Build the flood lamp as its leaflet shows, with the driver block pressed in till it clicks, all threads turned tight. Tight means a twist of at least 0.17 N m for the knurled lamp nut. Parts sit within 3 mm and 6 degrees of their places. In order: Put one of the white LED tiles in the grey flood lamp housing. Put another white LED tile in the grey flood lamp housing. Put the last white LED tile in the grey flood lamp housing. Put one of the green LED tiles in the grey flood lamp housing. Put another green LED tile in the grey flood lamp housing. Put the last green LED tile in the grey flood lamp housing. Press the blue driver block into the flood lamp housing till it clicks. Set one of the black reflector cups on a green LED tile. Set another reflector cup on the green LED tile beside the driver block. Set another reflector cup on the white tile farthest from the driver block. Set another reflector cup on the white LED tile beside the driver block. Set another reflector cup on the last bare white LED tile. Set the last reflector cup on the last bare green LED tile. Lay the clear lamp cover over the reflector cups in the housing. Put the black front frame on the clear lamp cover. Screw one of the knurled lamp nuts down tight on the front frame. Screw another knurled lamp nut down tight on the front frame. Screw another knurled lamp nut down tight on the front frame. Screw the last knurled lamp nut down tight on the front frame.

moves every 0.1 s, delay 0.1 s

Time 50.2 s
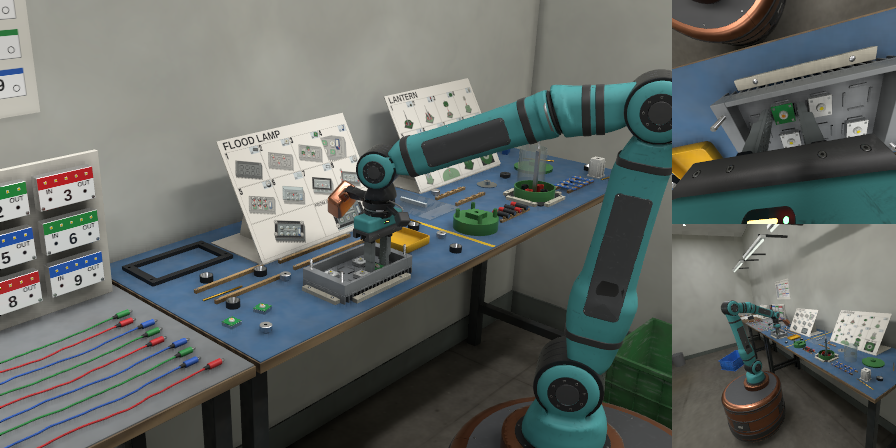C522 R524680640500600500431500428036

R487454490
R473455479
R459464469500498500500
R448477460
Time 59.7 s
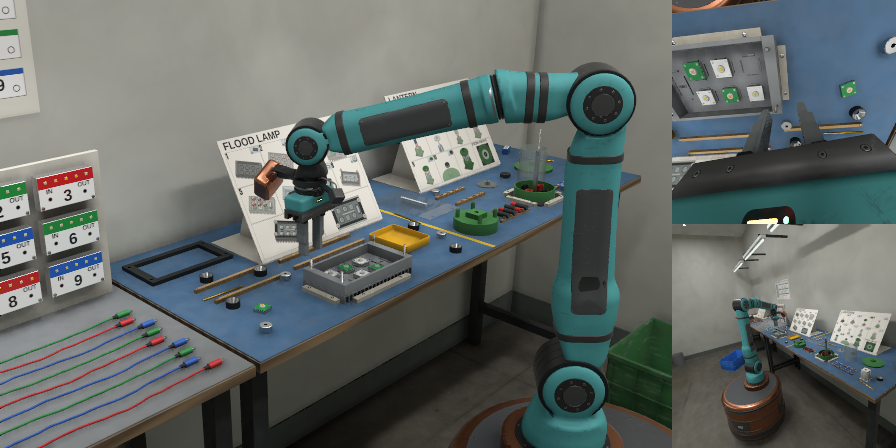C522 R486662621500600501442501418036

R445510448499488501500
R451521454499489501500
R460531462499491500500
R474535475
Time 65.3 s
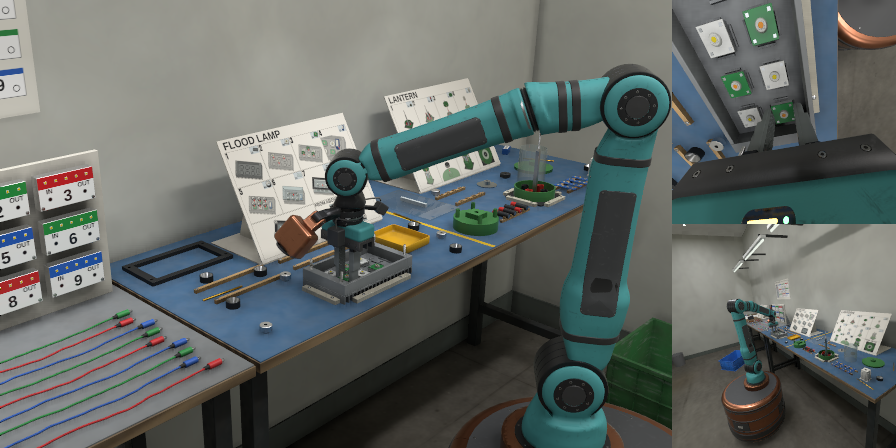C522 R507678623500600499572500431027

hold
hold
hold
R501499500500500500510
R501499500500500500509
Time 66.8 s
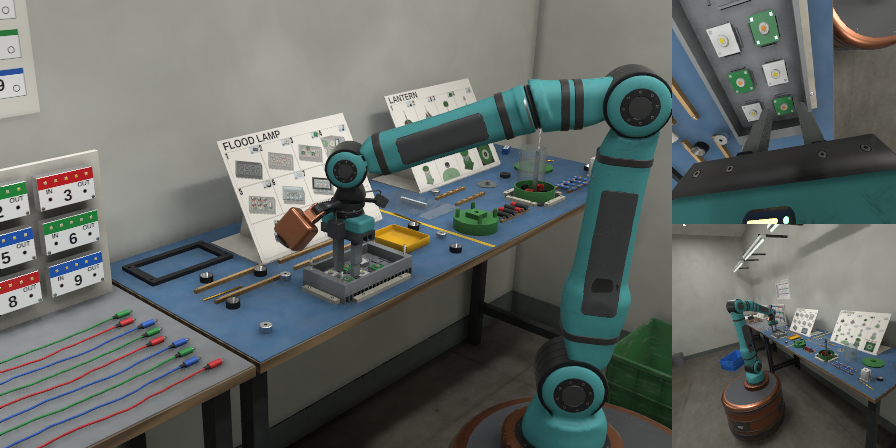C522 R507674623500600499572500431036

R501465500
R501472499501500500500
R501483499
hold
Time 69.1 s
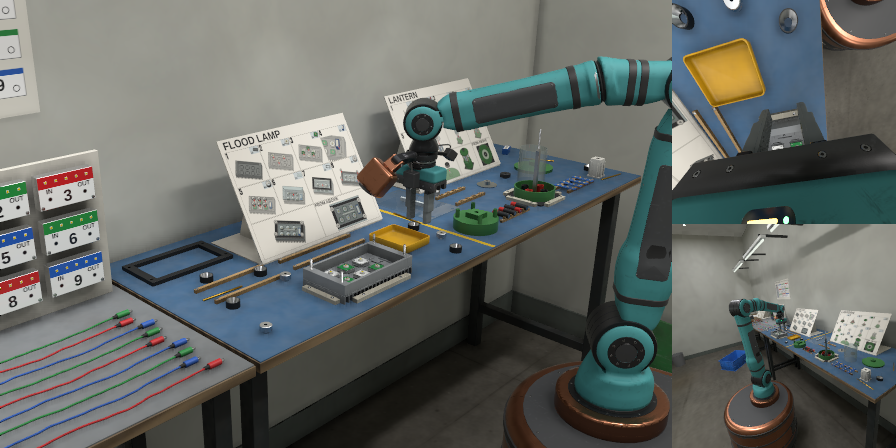C522 R550661668500600500572500431036

B499473500
B499486499
hold
hold
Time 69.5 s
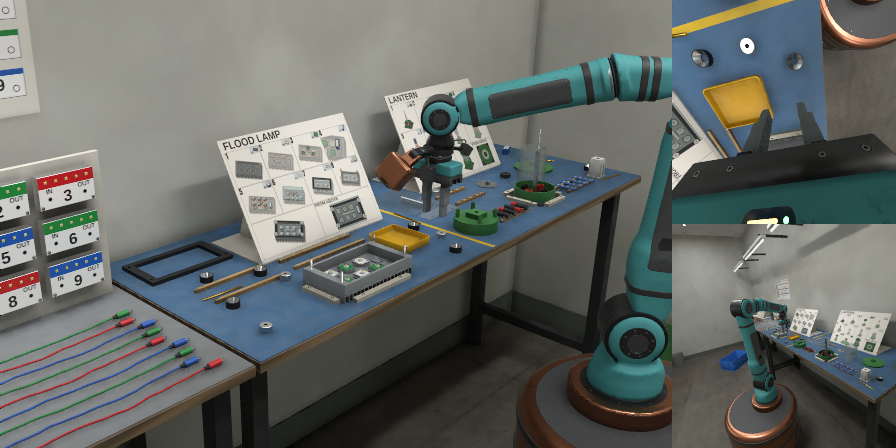C522 R559661677500600500572500431036

hold
hold
R505498507500504500500
R510496515500509500500
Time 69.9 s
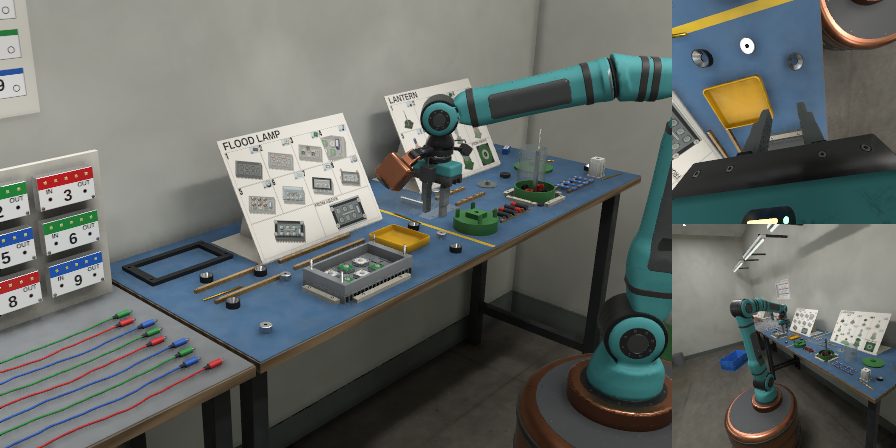C522 R559661677500600500572500431036

R519494529500518500500
R526492542500525500500
R533490553500532500500
R537489560500536500500
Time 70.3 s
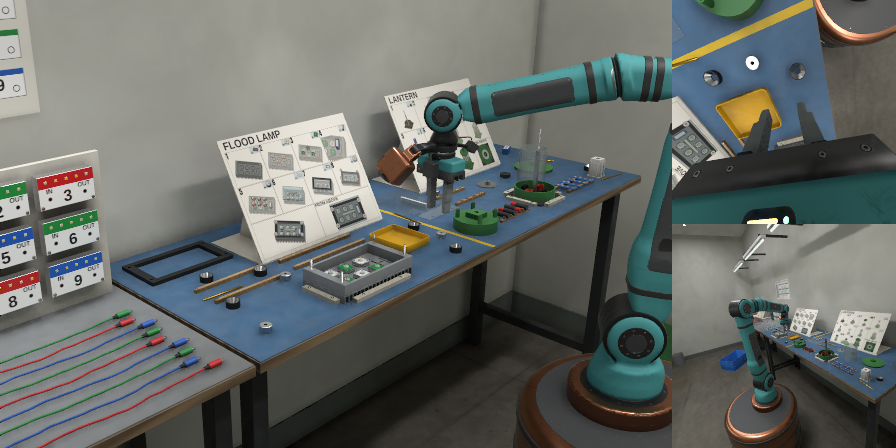C522 R563660684500600500561500421036

R539488564501539500500
R540487566501540500500
R540487566501540500500
R540488566501540500500
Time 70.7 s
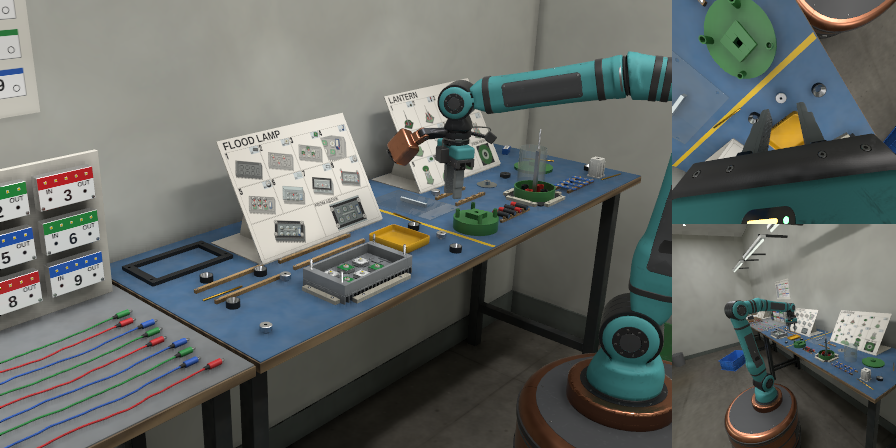C522 R574657702500600499526499404036

R540488566501540499500
R540488567501540499500
R540488567501540499500
R541488567501540499500
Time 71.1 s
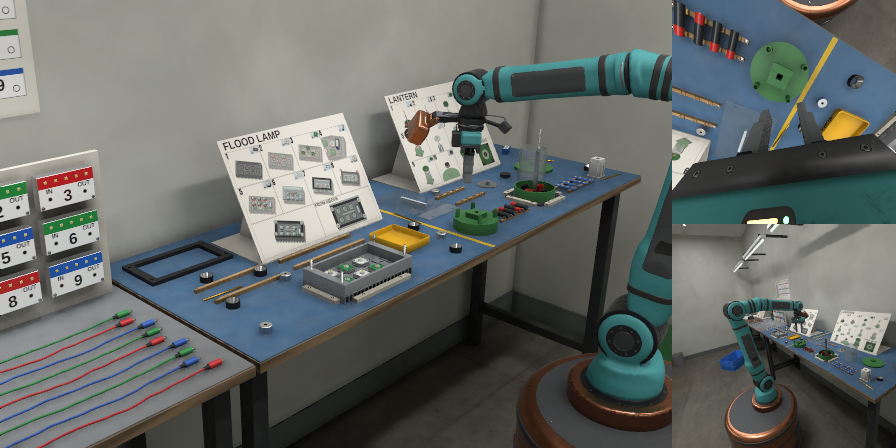C522 R586654722500600499484499401036

R541488567501540499500
R541488567501540499500
R540488567501540499500
R540487566502540499500
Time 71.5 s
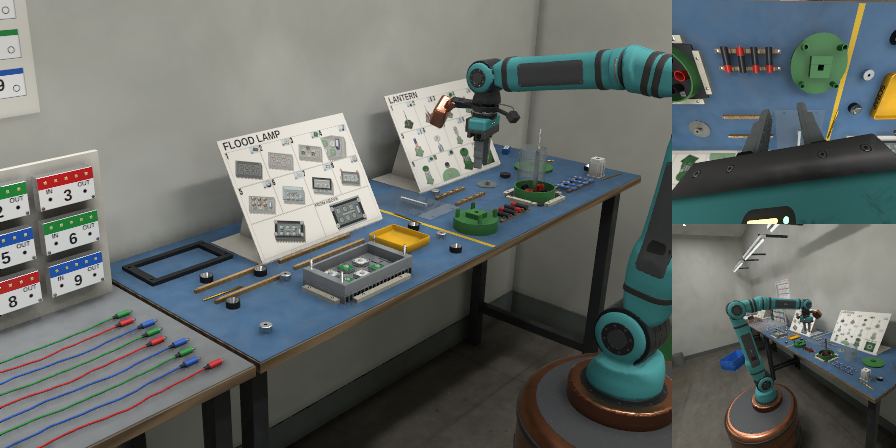C522 R598650743499600499445499417036

R540488566501540499500
R540488566501540499500
R540488567501540499500
R540488567501540499500
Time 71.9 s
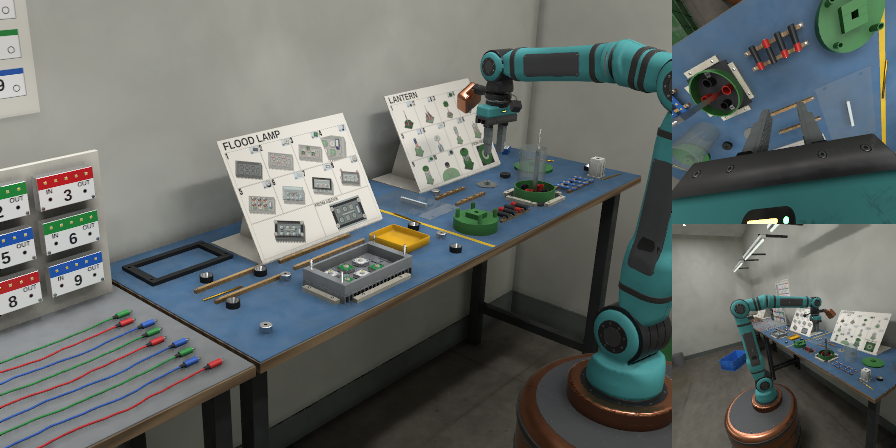C522 R610647763499600499415499447036

R540488567501540499500
R539490567501540499500
R538491568501540499500
R537493569501541499500
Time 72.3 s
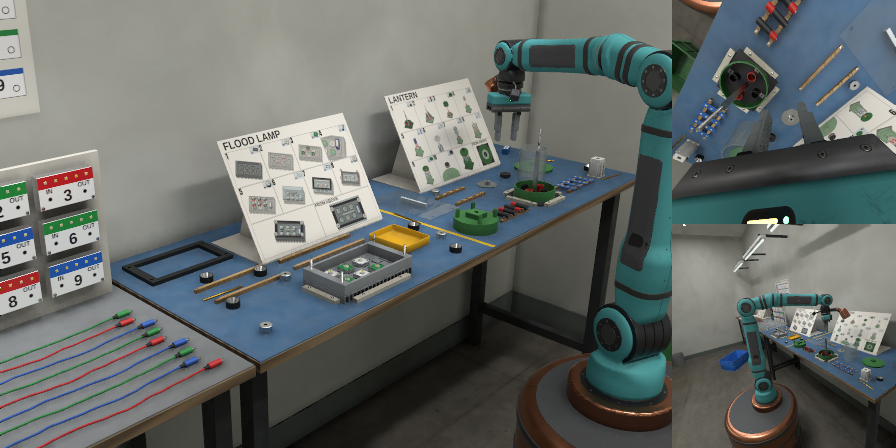C522 R621644783499600499401499487036

R535494570500541499500
R533497571500541499500
R530499572500541499500
R528502573501541499500
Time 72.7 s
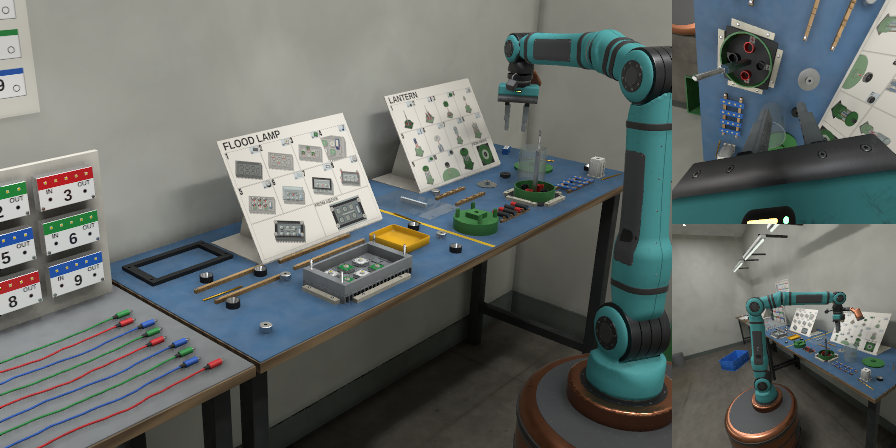C522 R632642804499600499405499530036

R525504573501540499500
R523506574501540499500
R520509574500540499500
R517512574500540499500
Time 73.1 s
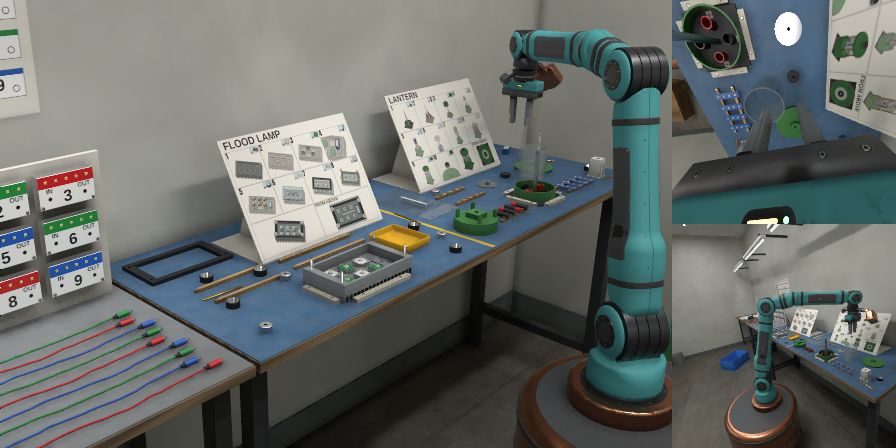C522 R640643827499600500426500567036

R514515573500539500500
R511517573501538500500
R507520573501537500500
R506522573500537499500
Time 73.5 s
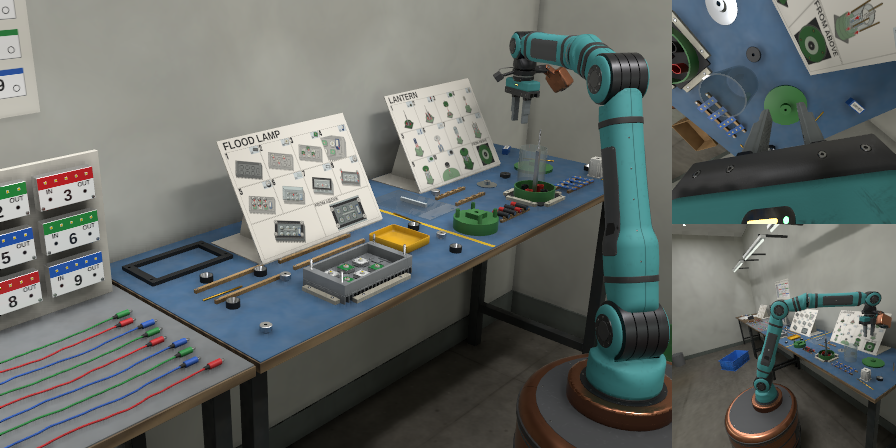C522 R645647850500600500460500592036

R504524572500536500500
R503525571500536500500
R503527570501535500500
R503530568501534500500
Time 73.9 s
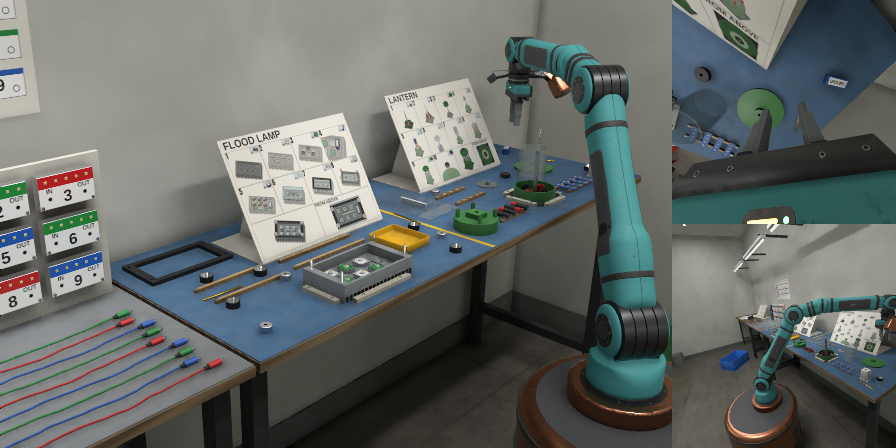C522 R647654872500600499498501600036

R503535561500531500500
R503539550500526500500
R502537533500517500500
R501531517501509500500
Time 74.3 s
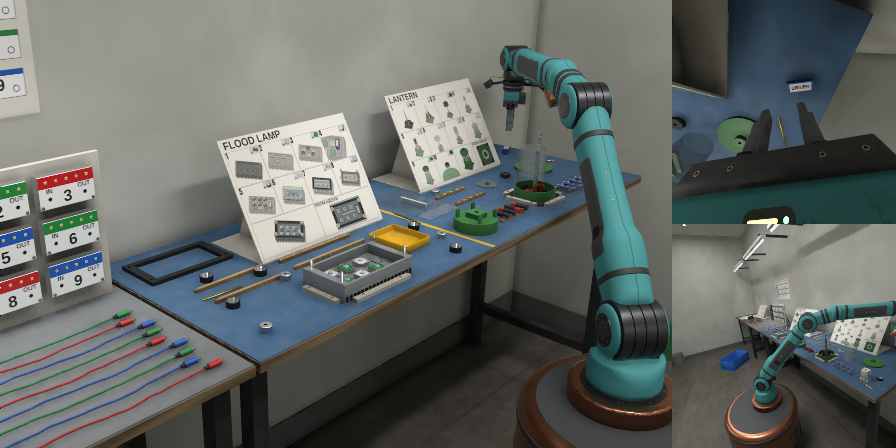C522 R647665892500600499532501595036

R500519506
hold
R500503499
hold
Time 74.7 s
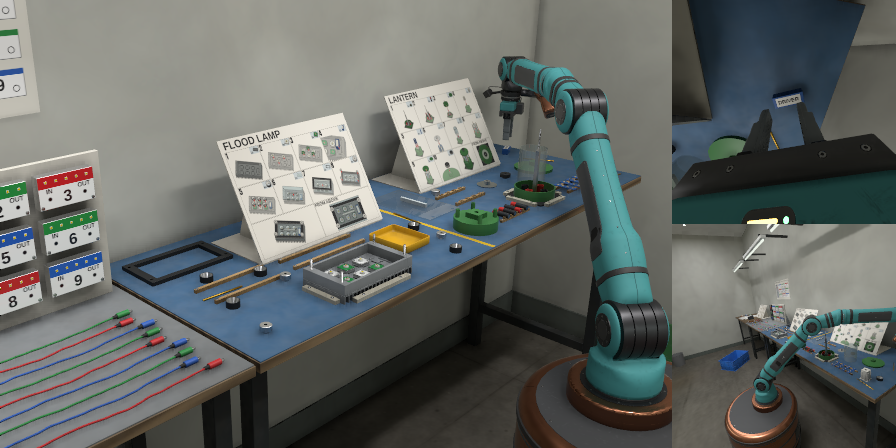C522 R648673897500600500540500592036

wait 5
R500498498
hold
hold
R501504501500500500526
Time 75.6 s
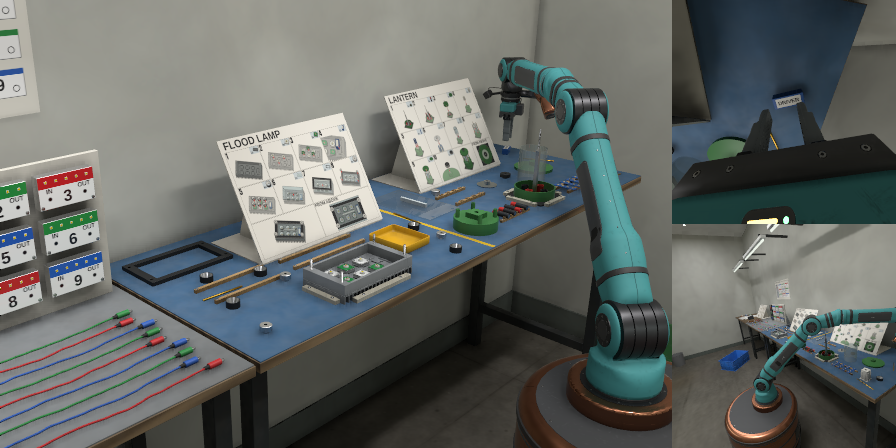C522 R648673896500600500539500592036

R501512503500499500500
R502522504
R502527504
R501525502
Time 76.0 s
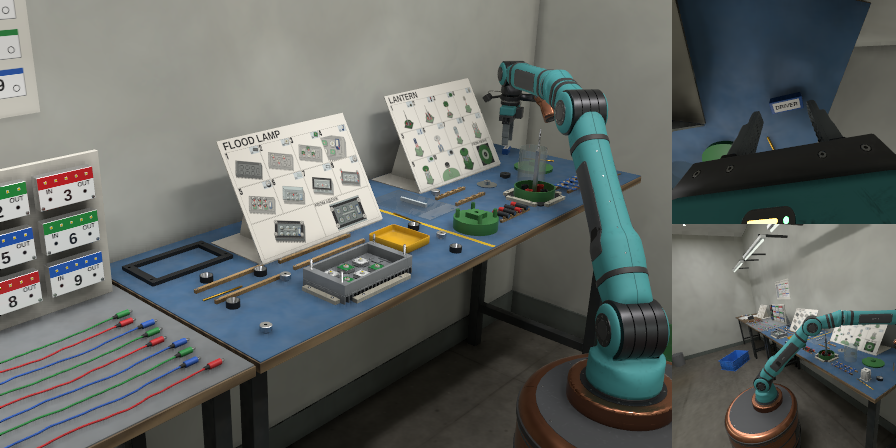C522 R648678898500600500539500592062

R501519500
R500511499
hold
R500500499
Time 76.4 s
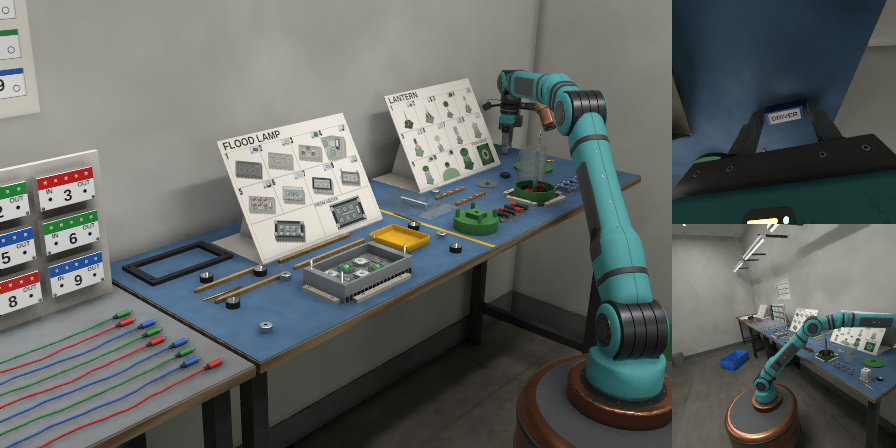C522 R648684898500600500539500592062

hold
hold
hold
R500498499500500500460
R500498499500500500460
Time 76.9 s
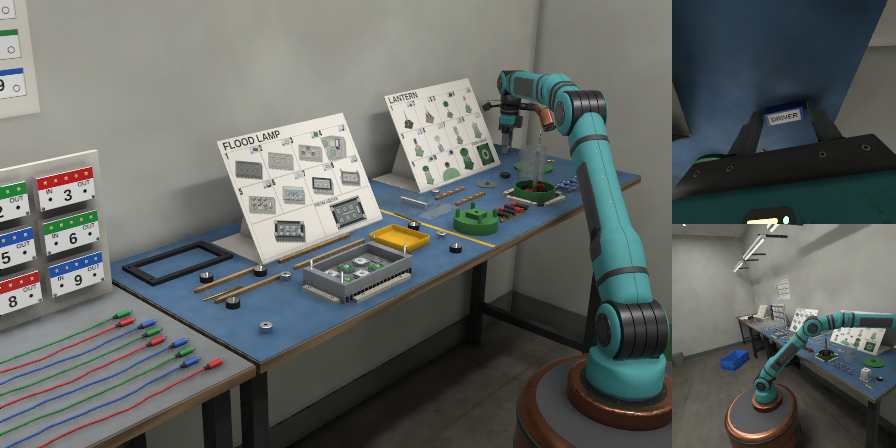C522 R648685898500600500539500592062

R500498499500500500460
R500498499500500500490
R500498499500500500490
R500498499500500500490
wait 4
R500489498
R500478498
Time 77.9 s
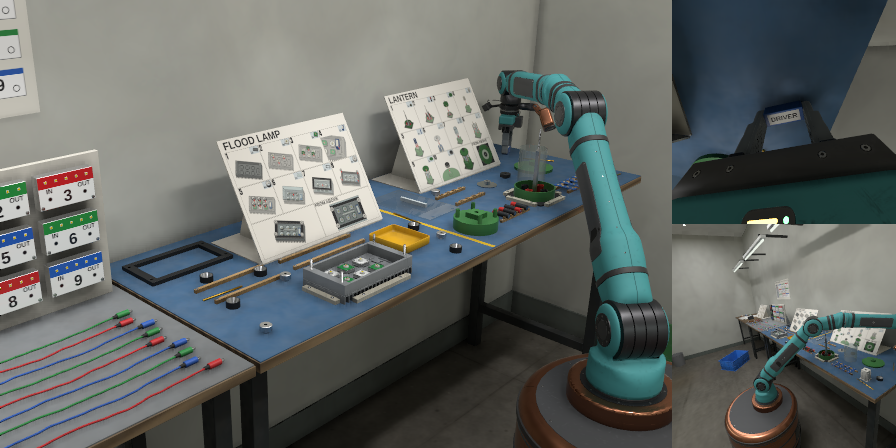C522 R648685898500600500539500592049

R500460498500499500500
R499445495500498500500
R497438484500491500500
R495437470500484500500
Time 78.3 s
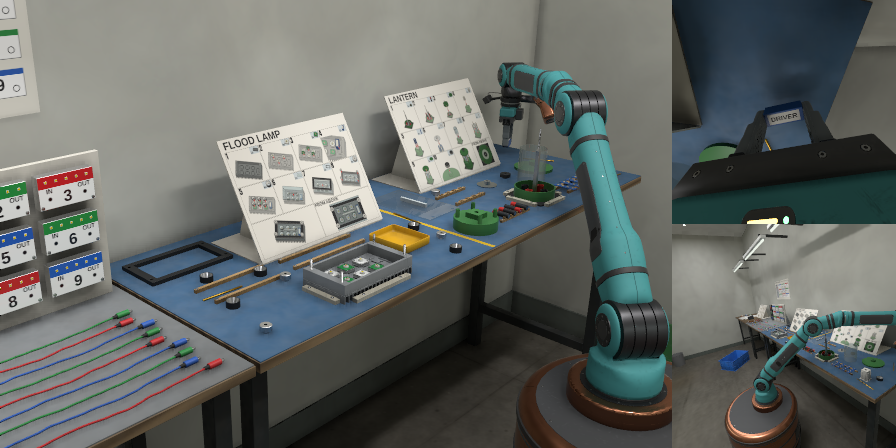C522 R648676898500600500538500593049

R492445453500474500500
R490456440500467500500
R487467432500461500500
R485474427500458500500
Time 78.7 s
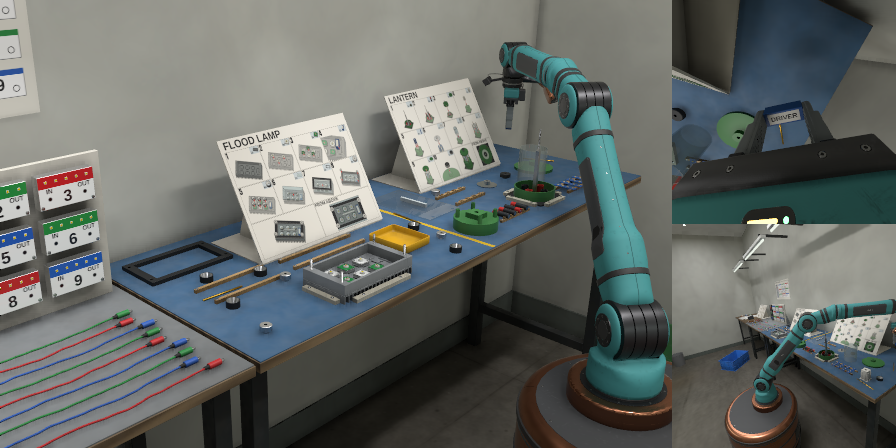C522 R646660890500600500521500598049

R482478426500455500500
R479481425500452500500
R477482426500450500500
R475484426500449500500
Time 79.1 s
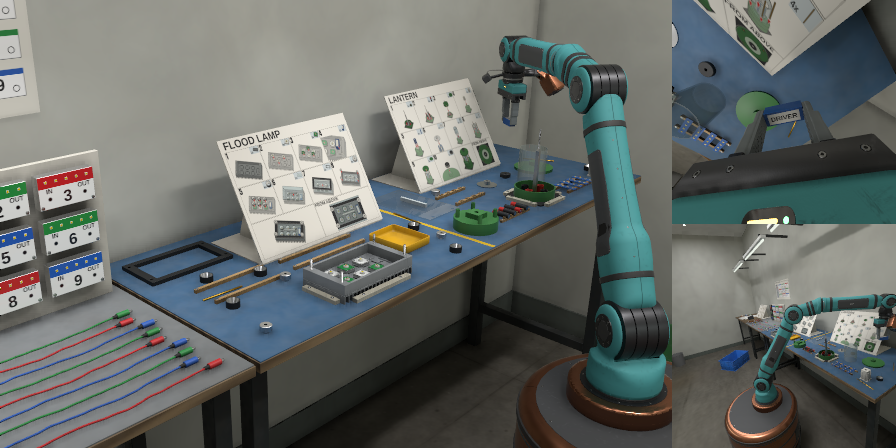C522 R641652865500600500471500596049

R473485426500448500500
R472485427500447500500
R471486427500446500500
R472486428500446500500
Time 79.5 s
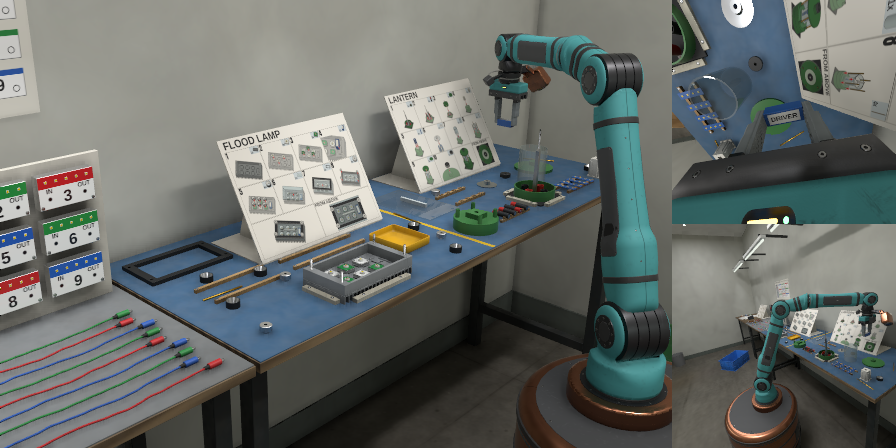C522 R633648843501600500425501566049

R474487433499450501500
R477488440499455501500
R482491453499465501500
R486494465500475500500
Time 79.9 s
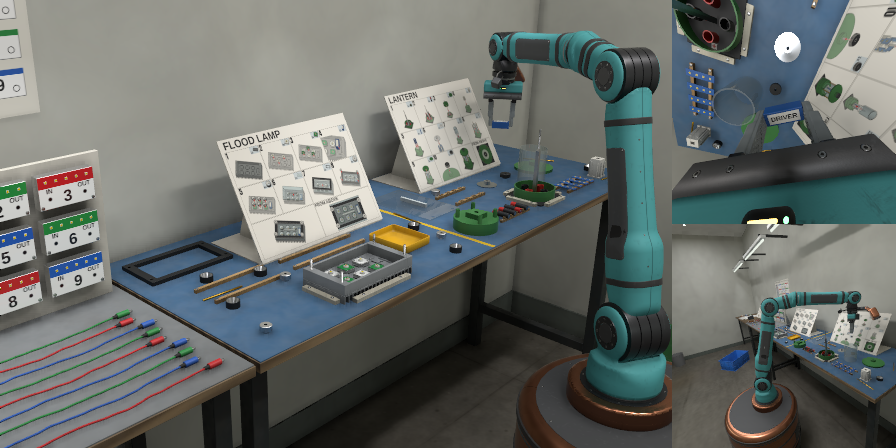C522 R625644823501600500401501517049

R492496479500485500500
R496497489
hold
hold
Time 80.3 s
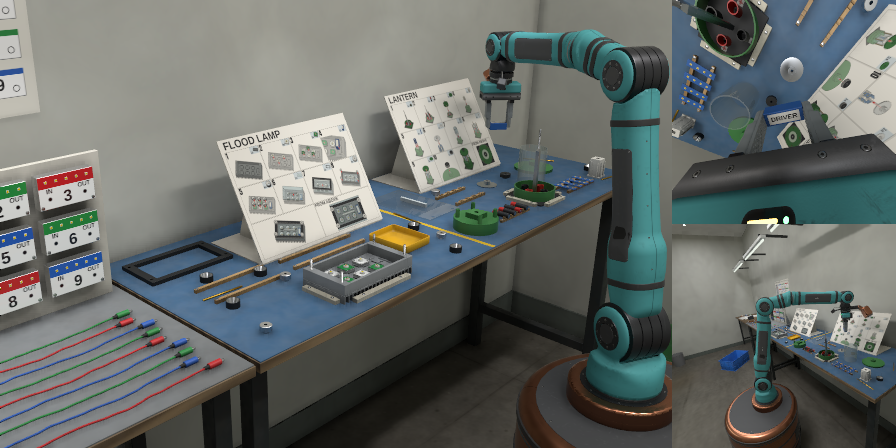C522 R621643814501600500400501494049

hold
R496499491500501500500
R490500482500503500500
R481502466500505500500
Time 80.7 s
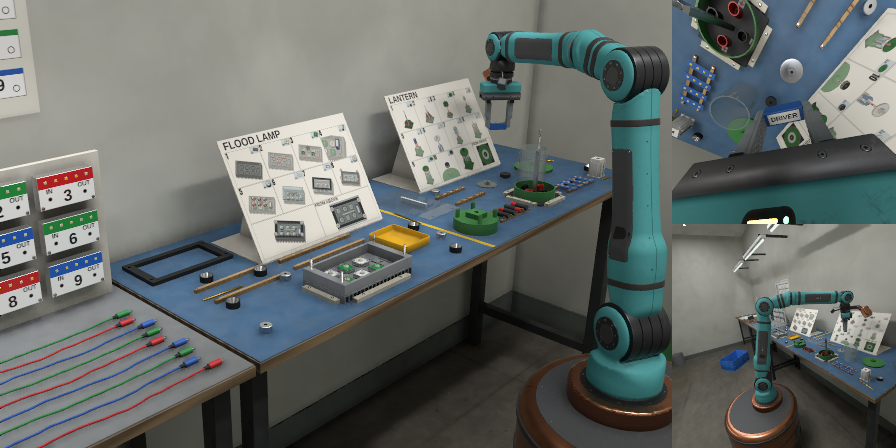C522 R621643814501600500400501494049

R474503454500507500500
R468504443500508501500
R465505437500509501500
R463506434500509501500
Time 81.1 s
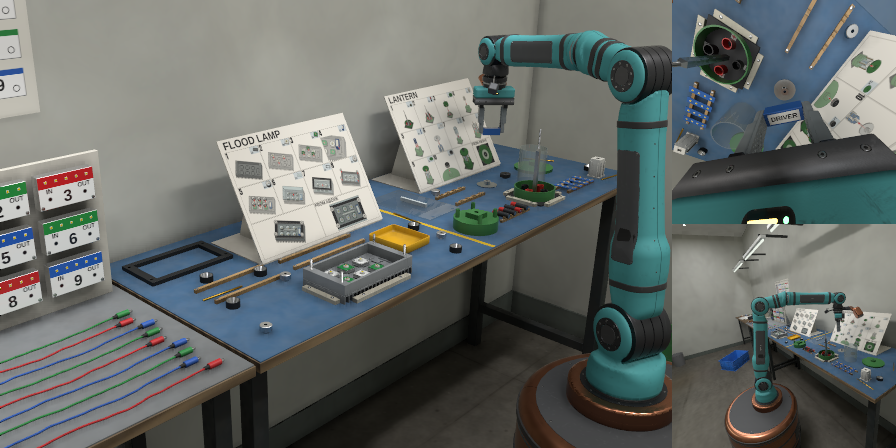C522 R613644800501600500400501501049

R462506433500509500500
R461506433500510500500
R461505433500510500500
R462506433499510501500
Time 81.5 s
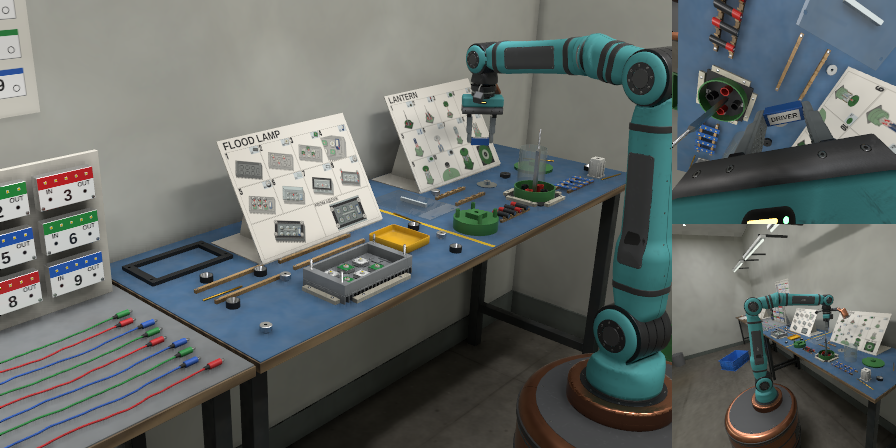C522 R601646780501600500401501511049

R462506433499509501500
R462506433499509501500
R462506433500510501500
R462506433500510501500
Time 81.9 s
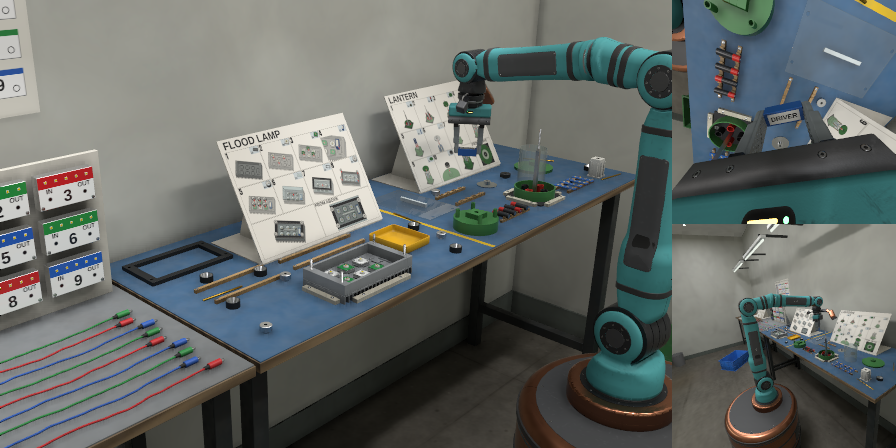C522 R589648760500600500402500521049

R462506433500510501500
R462506433499510500500
R461506433499509500500
R462506433499509500500
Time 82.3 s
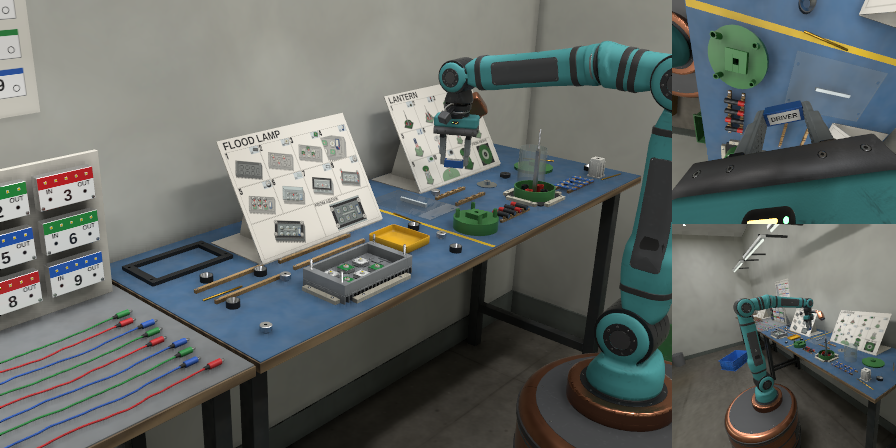C522 R577651740500600501405500532049

R462506433499509501500
R462506433499510501500
R462506433499510501500
R461506433499510501500
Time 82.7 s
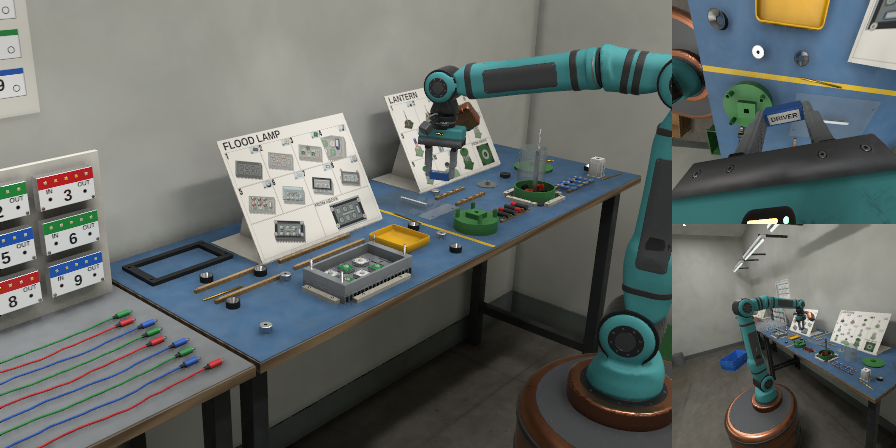C522 R566653720500600501409500541049

R461506433499510500500
R461506433499510500500
R462506433499509500500
R462506433499509501500
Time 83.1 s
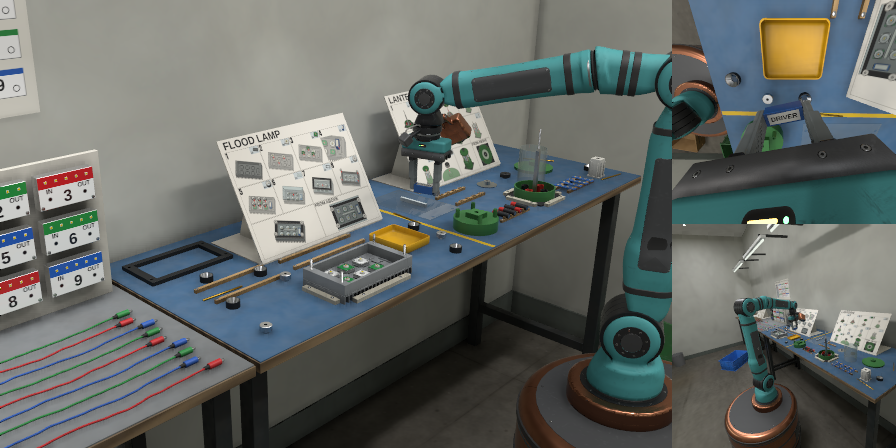C522 R554655699501600501414500551049

R462506434499509501500
R461507434499510501500
R461507434499510501500
R461508434499510500500
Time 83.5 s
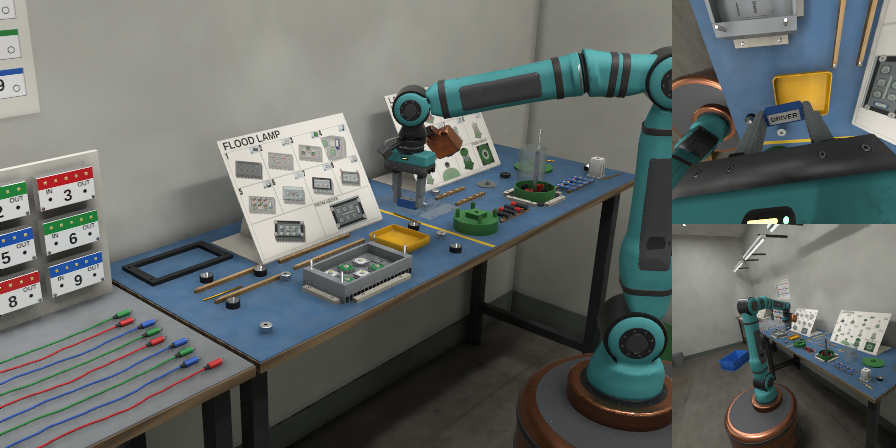C522 R542657679500600501419499559049

R462510434499509500500
R465514438499509500500
R469520445499508501500
R478523461
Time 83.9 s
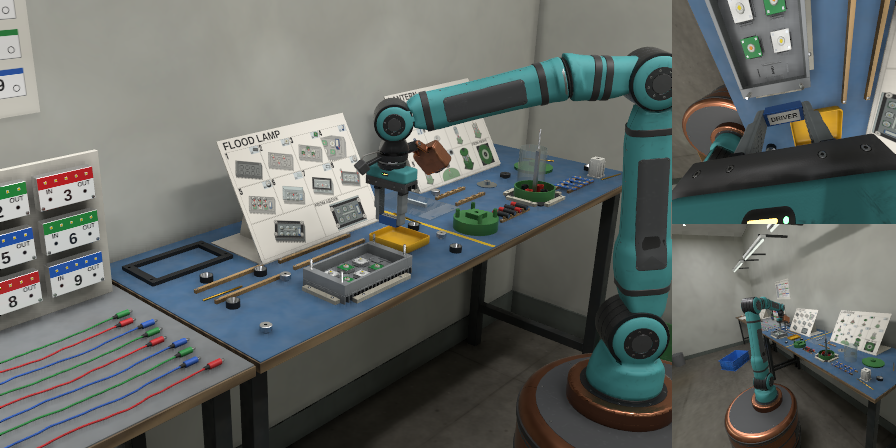C522 R531661660500600501426500567049

R487523478
R495517491
hold
hold
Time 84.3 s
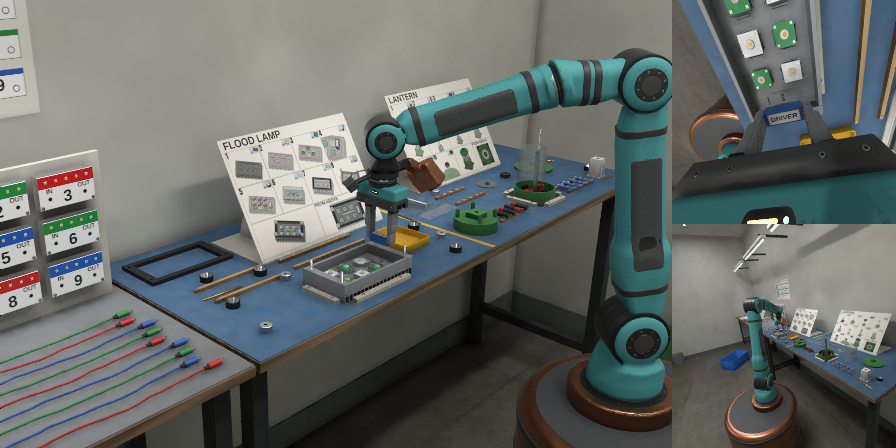C522 R526668652500600500428500570049

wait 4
R502499501
hold
hold
R502505500
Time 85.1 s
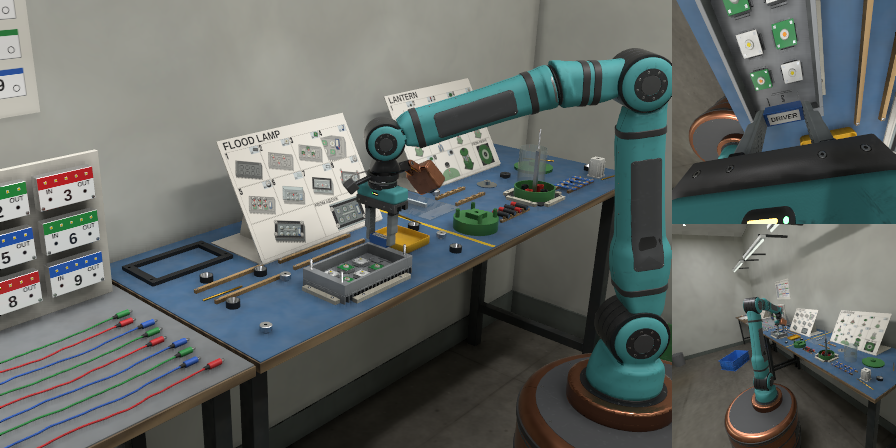C522 R526669652499600500428500570049

R501512500
R501519499500500499500
R501523498
R501522498
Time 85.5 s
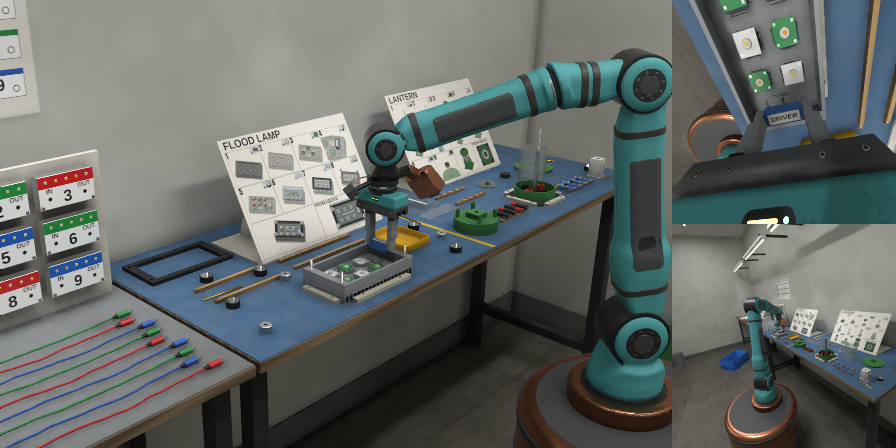C522 R526672652500600500428500570049

R501518499
R501513500
R501509500
hold
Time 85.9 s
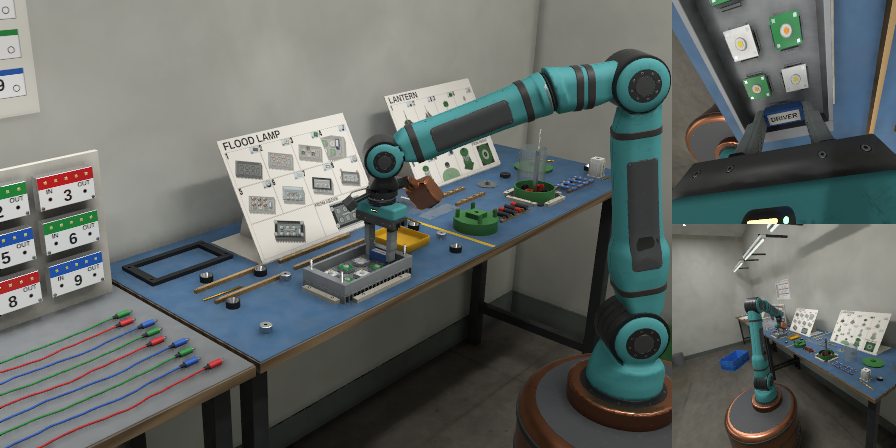C522 R526679652500600500428500570049

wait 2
R501501500
R501503500
R501505500
R501507500
R501509500
R501511500
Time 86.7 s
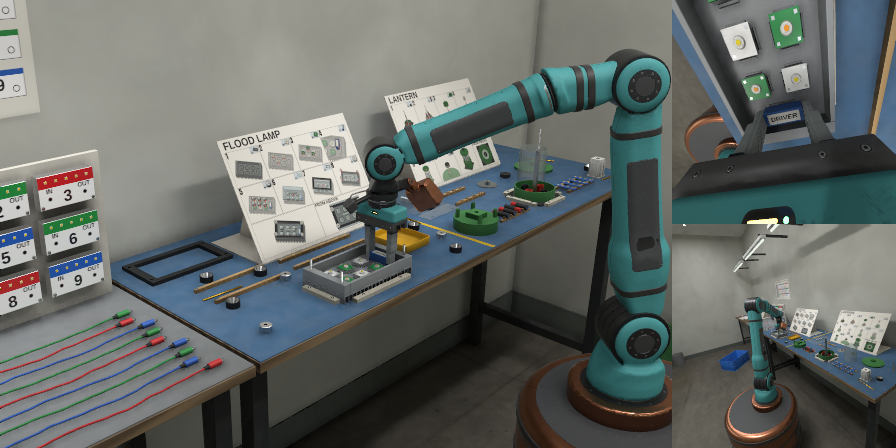C522 R526679652500600500428500570049

hold
hold
R501507499
R501504499
hold
hold
hold
R501501500
R501498500
R501497500
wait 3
R501496499500500500510
R501496499500500500509
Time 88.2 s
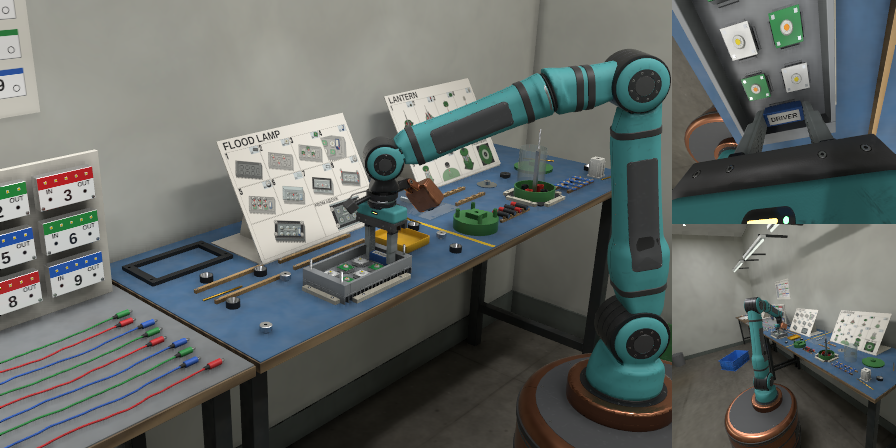C522 R526680652500600500428500570049

hold
hold
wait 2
R501490500
R501479501
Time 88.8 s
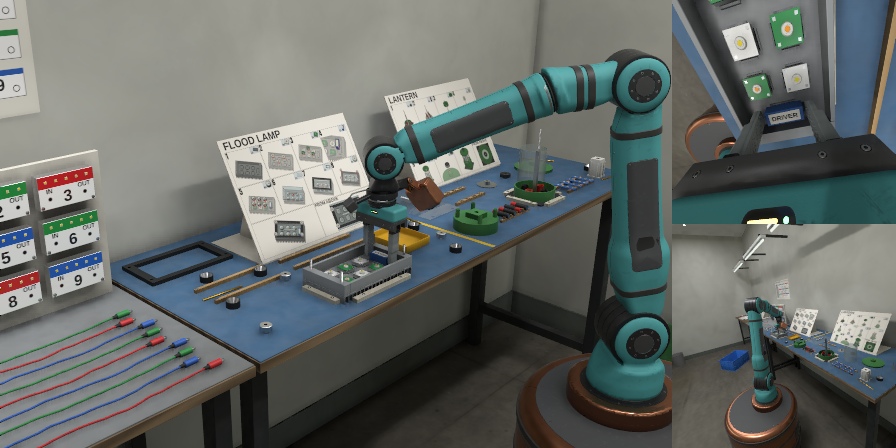C522 R526679652500600500428500570058

R503461504
R508449510
R518446524500499500500
R528452539500498500500
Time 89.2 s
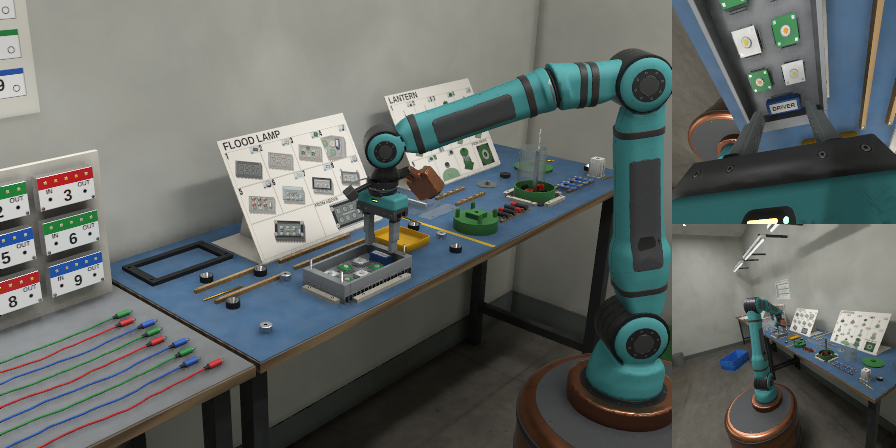C522 R527670653500600500428500570058

R537464552
R542476559500497500500
R544485562500497500500
R545490564501496500500
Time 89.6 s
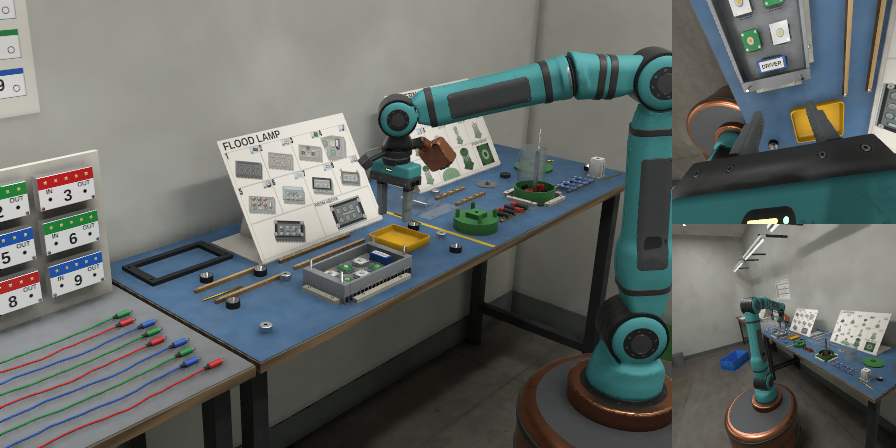C522 R536658666500600500427501568058

R546493564501497500500
R547493565501497500500
R547494565501497500500
R547494565501497500500
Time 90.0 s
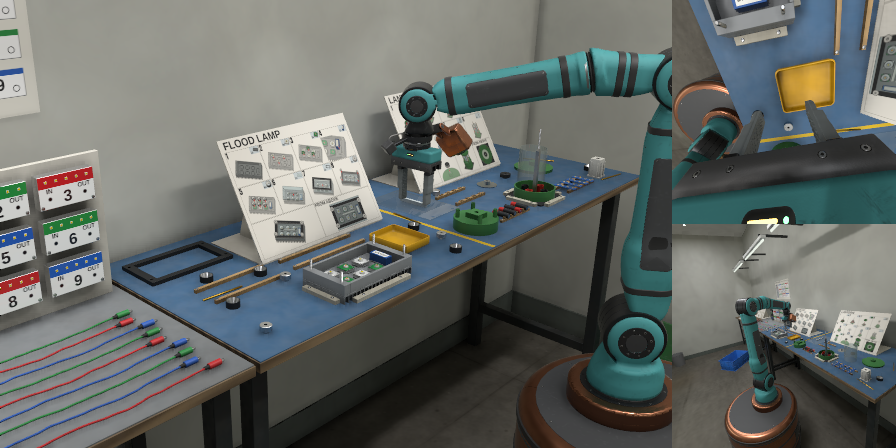C522 R549655685500600499424500565058

R546494565501497500500
R546495565501497499500
R546494565501497499500
R546494565501496499500
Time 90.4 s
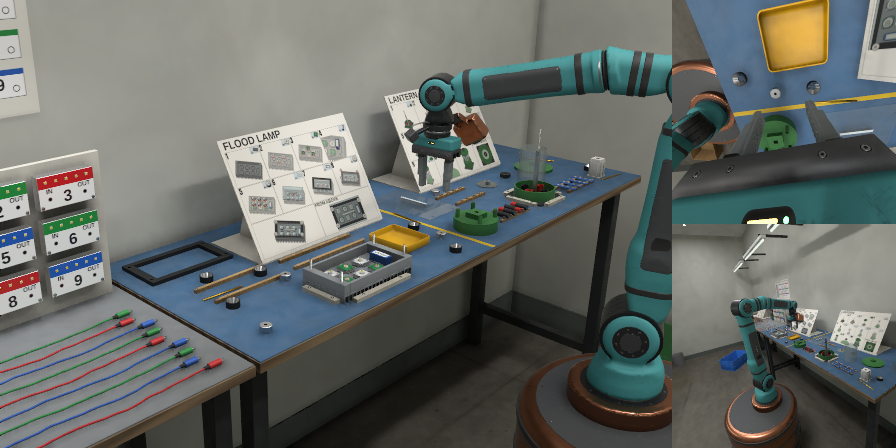C522 R563654705500600499422500563058

R546494565
R547494565501497500500
R547495565501497500500
R547494565501497500500
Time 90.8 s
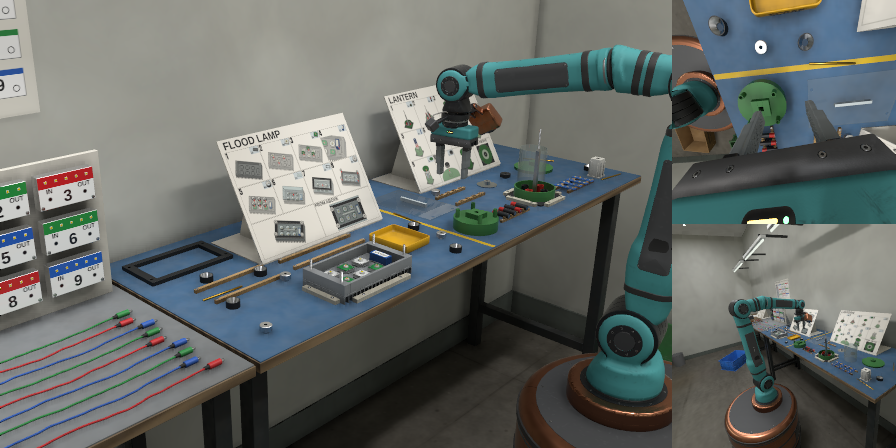C522 R575652722500600499420501560058

R546494566501496500500
R546494566
R546494566501496499500
R546495565
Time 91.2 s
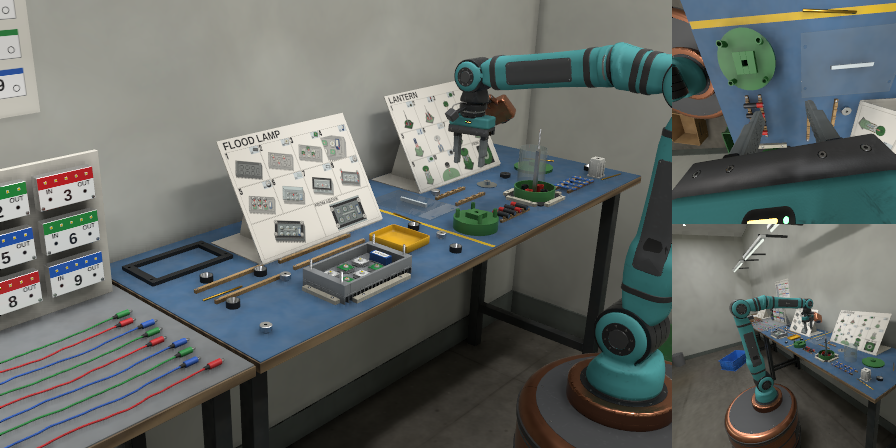C522 R590650745499600499418500557058

R546495565501497499500
R546495565502497499500
R547496564501496499500
R548496564
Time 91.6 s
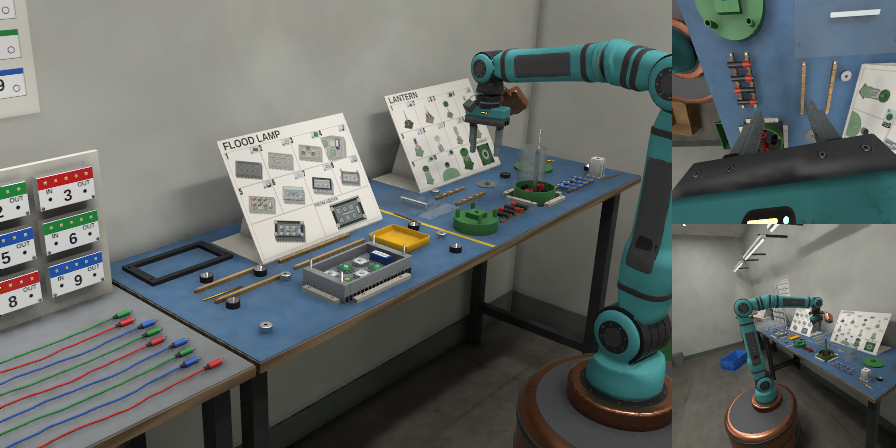C522 R604649764500600499416500554058

R550497562501497500500
R551498561501497500500
R553499560501496500500
R555500559501496499500
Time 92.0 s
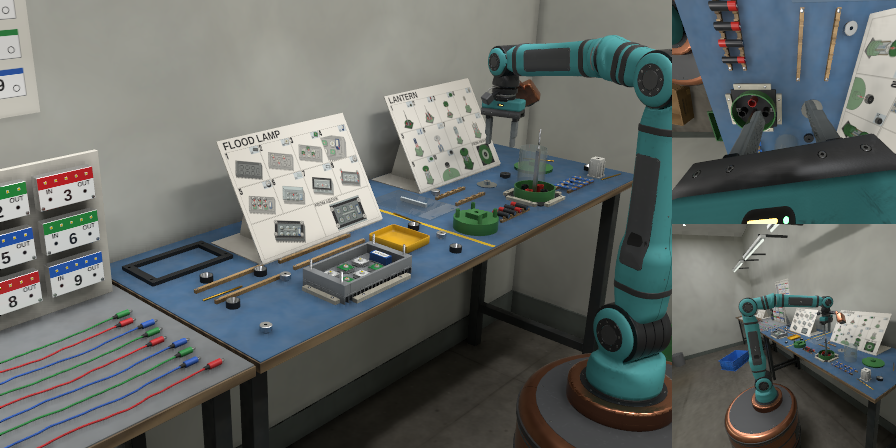C522 R619648784499600499414500551058

R556501557501496499500
R558502555501497499500
R559503553501497499500
R561504551501497499500
